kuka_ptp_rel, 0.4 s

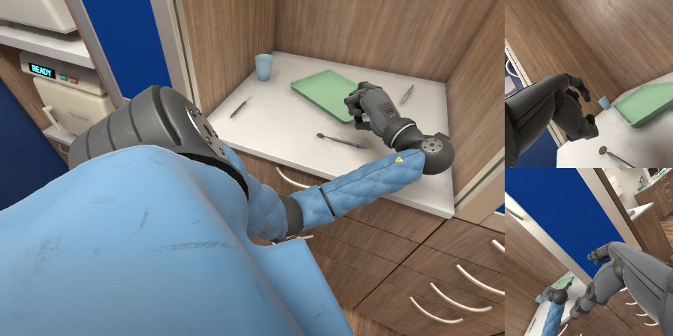R joints 43 23 -22 108 -103 56 -125, 526 -29 1160, -20 96 -21, 98 21 5, 96, tips 17 -13 122, 29 106 124, 6 107 125, -18 107 121. L joints 30 11 -6 92 -80 -102 64, 494 500 1015, -6 78 -62, 7 -62 -78, 14, tips 17 -25 108, 26 -68 109, 6 -44 75, -13 -41 67. Torso joints 376. Camera 79 75 1379, 23 64 -73, 94 -33 0

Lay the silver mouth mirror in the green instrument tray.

L: PTP_REL {A1 1.46, A2 -1.23, A3 2.29, A4 -1.45, A5 5.72, A6 -0.14, A7 -13.81}
L: GRIP(14.4)
